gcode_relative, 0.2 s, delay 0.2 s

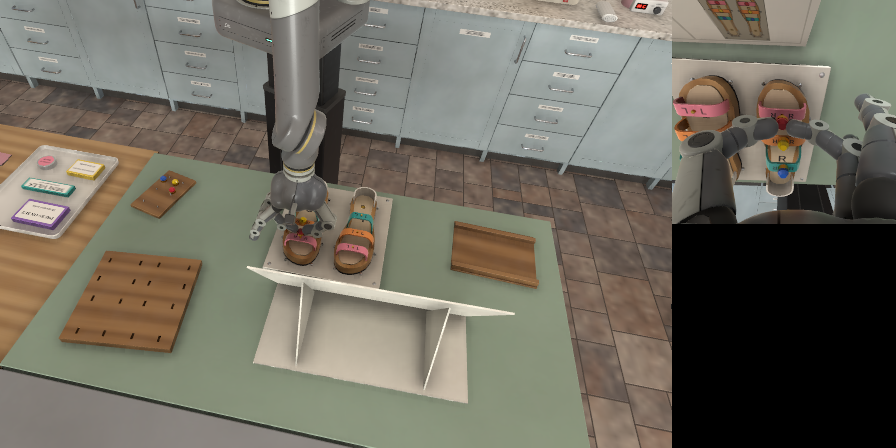R 380 301 89, 0 0 -100, 34 -94 0, 8, tips 0 -19 158, 30 95 176, 0 13 160, -30 96 176. Base. Camera 919 665 847, -59 -30 -75, -51 86 6

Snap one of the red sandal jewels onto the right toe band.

G91 G1 X0.4 Y-0.4 Z-4.3 A0.0 B0.0 C-0.6 S0.0
